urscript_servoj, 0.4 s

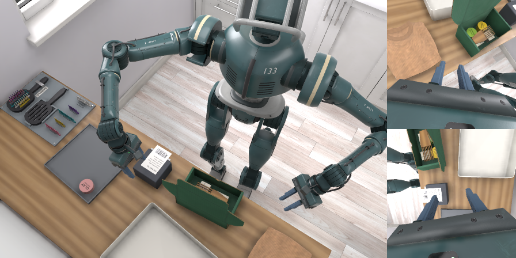R joints 97 48 -96 82 109 -81 -58, 531 -239 274, 0 28 -96, 100 0 0, 67. L joints -19 62 7 126 75 -57 -24, 385 280 164, 44 -48 -76, -74 -67 0, 30. Torso joints 496. Base. Camera 909 166 1380, -46 -23 -86, -44 90 0
servoj([1.6888, 0.8405, -1.6801, 1.4279, 1.8961, -1.4064, -1.0111]) # right
rq_move(99) # right
servoj([-0.3329, 1.0834, 0.1238, 2.1948, 1.3166, -0.9936, -0.4130]) # left
rq_move(184) # left
set_torso([0.496])
set_base([0.000, 0.000, 0.0000])

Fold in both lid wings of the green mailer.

servoj([1.6884, 0.8413, -1.6799, 1.4276, 1.8965, -1.4066, -1.0122]) # right
servoj([-0.3295, 1.0837, 0.1204, 2.1958, 1.3141, -0.9942, -0.4098]) # left
set_base([-0.008, 0.062, -0.0241])
